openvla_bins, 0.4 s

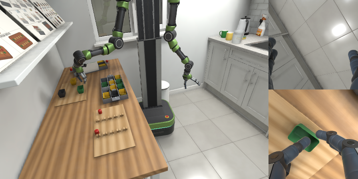R -447 -75 1280, 12 83 55, 85 20 -49, 22, tips 0 -14 145, 12 13 147, -12 37 147. L 609 -39 1565, 52 82 23, -70 26 66, 126, tips 0 75 145, 12 -74 147, -12 -74 147. Base. Camera 1539, -10 -84 -53

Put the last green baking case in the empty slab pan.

95 143 144 125 126 128 44 128 128 128 128 128 128 128 128 128 127 128 128 128 128 128 255 128 128 128 128 128 128 128 128 128 128 128 128
